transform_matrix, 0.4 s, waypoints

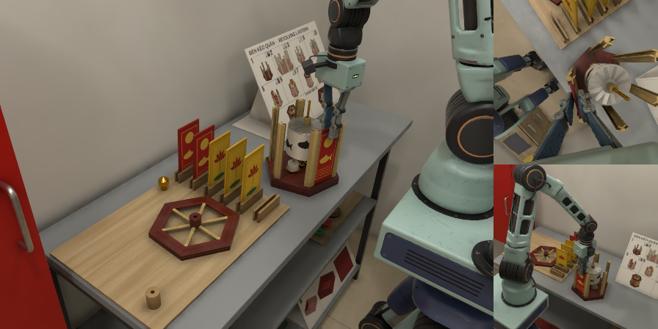R 351 -128 998, 0 0 -100, 96 -28 0, 12. Base. Camera -48 745 1501, 50 -67 -55, -79 -61 4
matrix: 0.277 0.961 -0.002 0.351 0.961 -0.277 0.000 -0.128 0.000 -0.002 -1.000 0.998; gripper: 0.012
base: 0.000 0.000 0.000

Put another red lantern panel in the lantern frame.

matrix: 0.278 0.961 -0.003 0.351 0.961 -0.278 0.000 -0.128 -0.001 -0.003 -1.000 0.998; gripper: 0.020
